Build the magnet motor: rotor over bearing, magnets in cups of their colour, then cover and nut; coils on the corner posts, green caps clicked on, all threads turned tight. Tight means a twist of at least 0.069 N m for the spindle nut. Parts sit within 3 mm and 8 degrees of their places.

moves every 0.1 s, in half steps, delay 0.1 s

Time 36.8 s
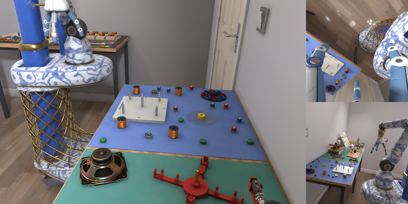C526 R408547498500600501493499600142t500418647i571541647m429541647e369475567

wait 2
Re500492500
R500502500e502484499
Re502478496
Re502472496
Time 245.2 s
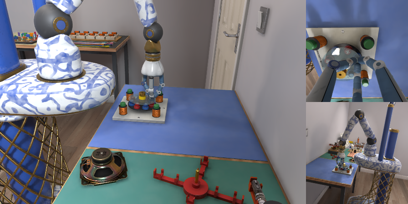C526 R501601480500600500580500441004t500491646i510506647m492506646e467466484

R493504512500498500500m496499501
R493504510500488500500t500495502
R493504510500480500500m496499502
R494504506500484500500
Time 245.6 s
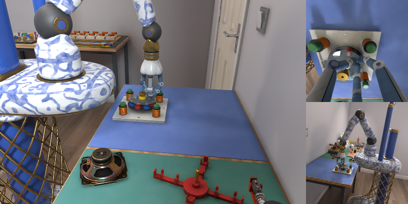C526 R500601482500600500585500447005t500490646i510506647m491505646e466465485

Rt500495503
hold
Rt500495503
R498506502500498502500
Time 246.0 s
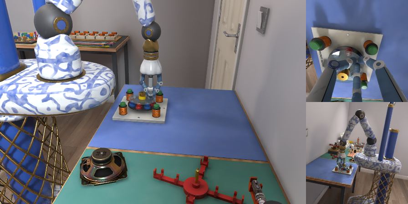C526 R500601482500600500586499450005t500490646i510506647m491505646e466465485

R494506504500488502500t500494502m497501502
R492506506500478500500e500502502
R491506509500474500500m496501502
R489504509500474500500
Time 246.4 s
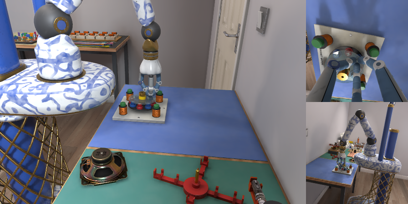C526 R499601483500600500592500462006t500489646i510506647m491505646e465465485

R492504504500484500500m496502502
Rt500495502
hold
hold
R502506498500510500500
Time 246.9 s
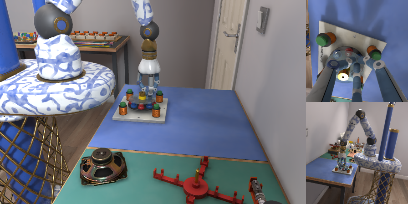C526 R498601484500600500595500468006t500488647i510506647m491505646e465465485

R506506494500520500500t500496502
R504506496500516500500m495502503
hold
Rt500497502
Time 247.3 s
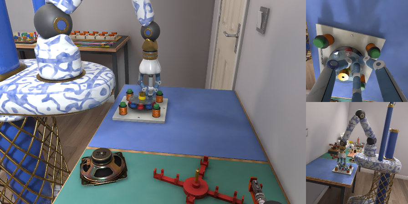C526 R499601483500600500591500459007t500487647i510506647m491505647e465465485

Rt500498502m495503502
R500504500t500495502i502501500m493505502
R500492500t500488502i507504500m487508502
R500476500t500482501i510506500m483510501
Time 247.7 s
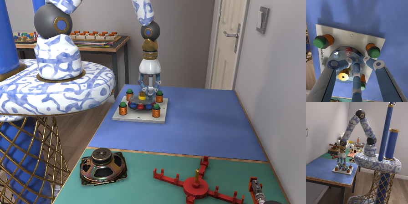C526 R499601483500600500591500459010t500486648i510506647m488506647e464465485

R500462502t500489499m490506499
R498452506t500498498m498501498
R499440520t500504498m503498499
R498432534
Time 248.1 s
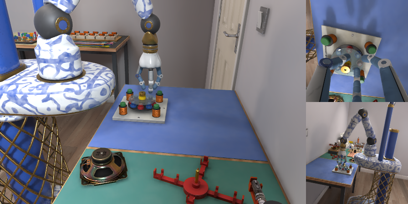C526 R498592484500600500591500459034t500474647i519511647m477513647e455459484

R497438544
R497450548500500500500
R497464542m501500500
R498478532
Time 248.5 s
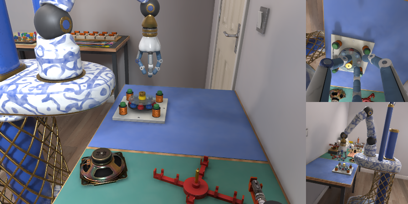C526 R497579494500600500591500459031t500477646i520511647m479512647e445455483

R499488516
hold
R500500500
hold
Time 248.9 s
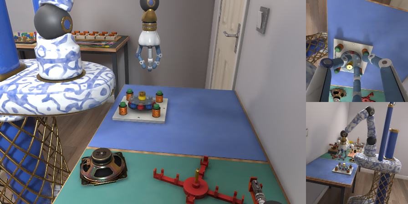C526 R497577497500600500591500459030t500477646i520511647m480512647e444455484

hold
hold
hold
hold
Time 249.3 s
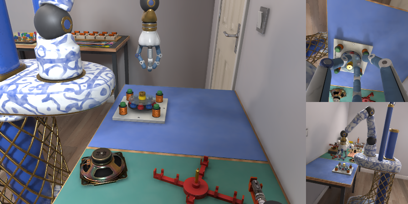C526 R497577497500600500591500459030t500477646i520511647m480512647e444455484

hold
hold
hold
hold
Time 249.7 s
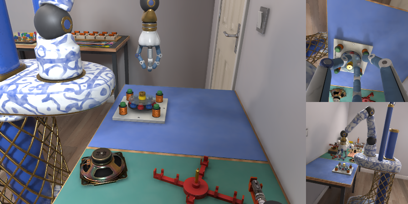C526 R497577497500600500591500459030t500477646i520511647m480512647e444455484

done
